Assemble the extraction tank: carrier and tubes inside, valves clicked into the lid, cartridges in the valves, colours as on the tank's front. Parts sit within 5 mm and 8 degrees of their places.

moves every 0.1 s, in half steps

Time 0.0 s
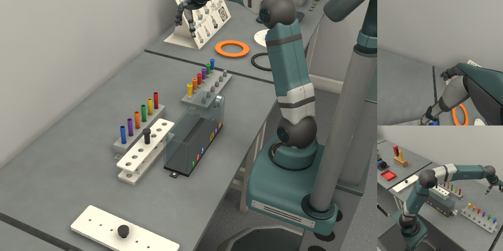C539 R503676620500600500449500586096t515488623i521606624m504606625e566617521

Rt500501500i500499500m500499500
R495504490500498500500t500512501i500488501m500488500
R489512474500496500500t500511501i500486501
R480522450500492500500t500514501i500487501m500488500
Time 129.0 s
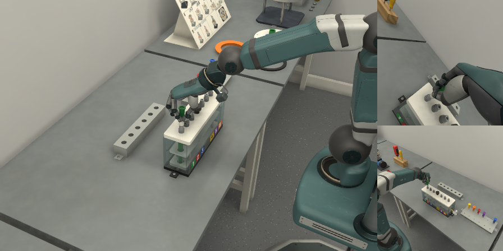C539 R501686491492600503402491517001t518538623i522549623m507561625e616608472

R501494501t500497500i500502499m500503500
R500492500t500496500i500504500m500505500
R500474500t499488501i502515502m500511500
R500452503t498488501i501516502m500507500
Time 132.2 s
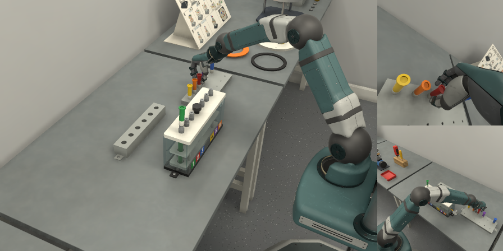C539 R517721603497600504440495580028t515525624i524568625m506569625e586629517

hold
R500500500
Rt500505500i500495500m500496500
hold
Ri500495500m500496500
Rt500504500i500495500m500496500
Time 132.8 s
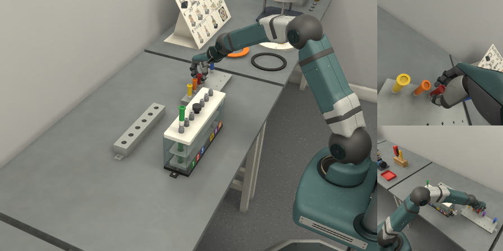C539 R517721603497600504440495580020t516530624i524564625m506565625e586629517

Ri500495500m500496500
Rt499503500i500495500m500496500
Rt499504500i500495500m500496500
Rt500504500i500495500m500496500
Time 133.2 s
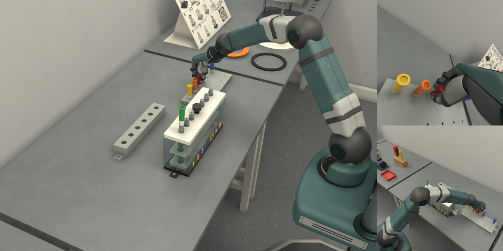C539 R517721603497600504440495580011t515533624i524558626m506560625e586629517

Rt500499500i500494500m500495500
Rt500504499i499498499m500499499
Rt501513496i498495498m500496498
Rt502522492i498494496m500494496
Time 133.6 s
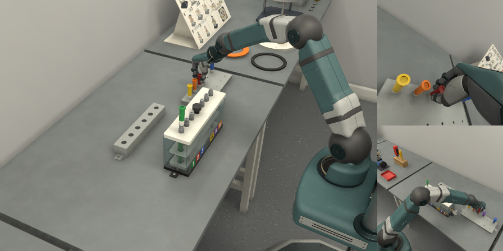C539 R517721603497600504440495580008t515534624i524555626m506559625e586629517

R500496500t503521492i498491496m500492496
R500472497t502520493i498490496m499490496
R500444494
R499416483500498500500m499489495
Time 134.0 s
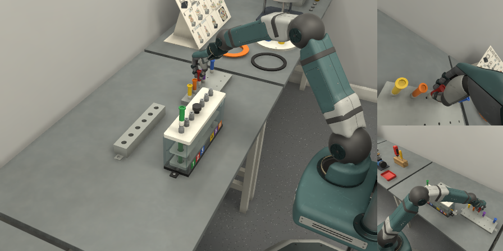C539 R517715602497600504440495580006t515536624i524555625m506559625e587627515

R495402469500496500500
R493400451500494500500
R492408437500492500500
R490420424499490499500
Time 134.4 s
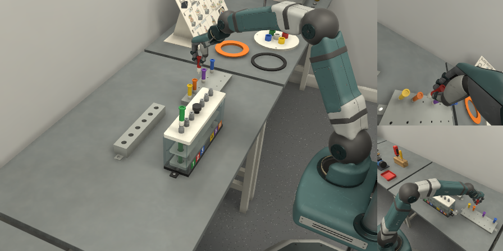C539 R516695593496600504437494577006t515536624i524555625m505559625e593619505

R490432413499488499500
R488444403500486500500
R487452397500484500500
R486462393499484499500
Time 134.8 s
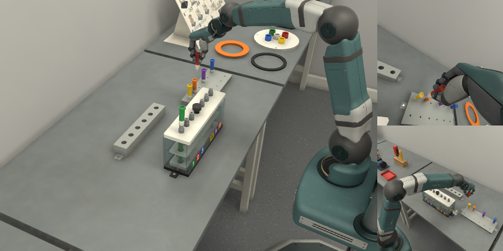C539 R514682573496600504429494571006t515536624i524555625m505559625e600613492

R485470390499482499500
R484476389499482499500
R484480386499480499500
R482482385500480500500
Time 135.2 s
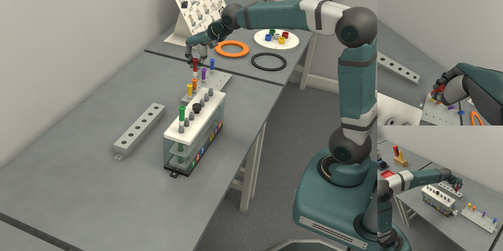C539 R511677550496600504420495560006t515536624i524555625m505559625e607609481

R482484385499478501500
R482484385497478500500
R482484385499476499500t501518493
R484484383499476499500
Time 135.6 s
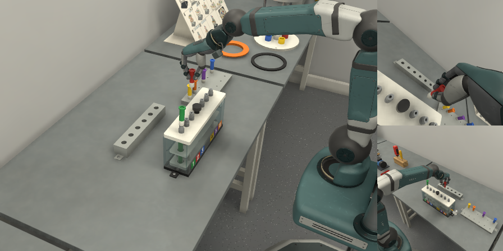C539 R508673527495600503412495547006t515536624i524555625m505559625e615608474

R484488383497476500500
R482502388499476501500
R483518399500478500500
R489532428499484499500
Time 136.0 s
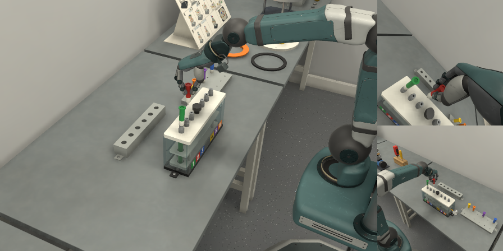C539 R506673505495600502405494531006t515536624i524555625m505559625e620608472

R493538459499492499500
R495526482
hold
hold
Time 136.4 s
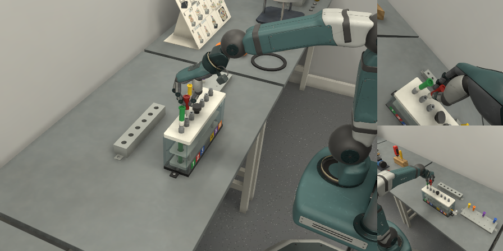C539 R505679500495600501404495527006t515536624i524555625m505559625e619608472

hold
R501502496503496503500
R503506494506492503500
R503506494506494503500t500518493i498491497
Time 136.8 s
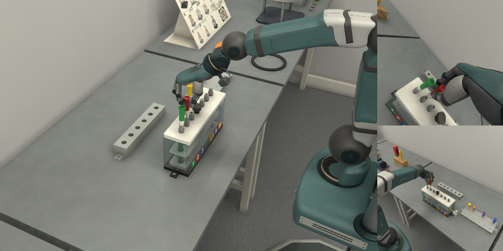C539 R505679499494600504403493524006t515536624i524555625m505559625e620607471

R500508497
R500510500500500500500
R500512500
R500512500
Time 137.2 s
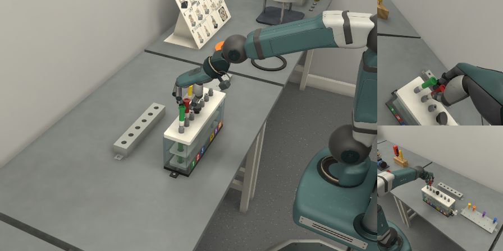C539 R505681499494600504403493523005t515536624i524554625m505559625e620607472

R500512500
R500514500
R500516500
R500514500
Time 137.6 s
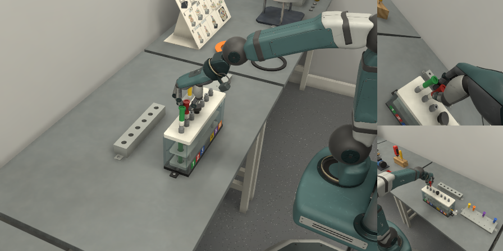C539 R505682499493600504403492523005t514536624i524554625m505559625e619607472

R500514500
R500516500
R500520500
R500524500
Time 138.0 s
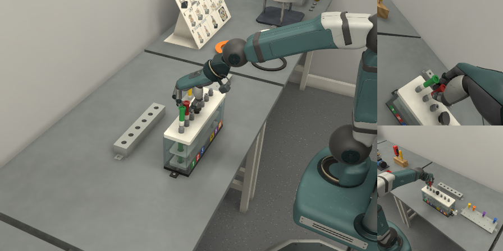C539 R505684499493600504403492523005t514537624i524554625m505559625e619607472

R500526500
Rt503519493i498491496m500490496
R500522500
hold
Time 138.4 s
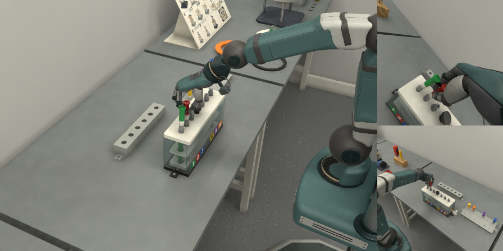C539 R505685499493600504403492523004t514537623i523552624m505560625e618607472

hold
R500506500t502514495i499496498m500492497
R500496500t501505498i500499499m500497499
R500494500t500499500i500501500m500501500
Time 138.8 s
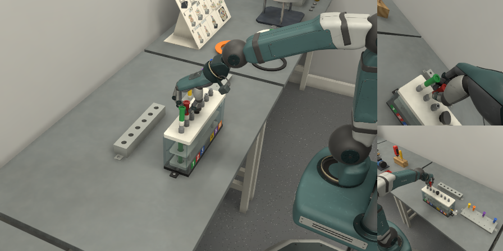C539 R505684499494600504403493523005t515536624i524553624m505561625e619608472

R500490500t500497500i500503500m500503500
R500472500t500495500i500505500m500504499
R502450504t500489500i500515500m500510499
R504428520500506500500i500514501m501508500
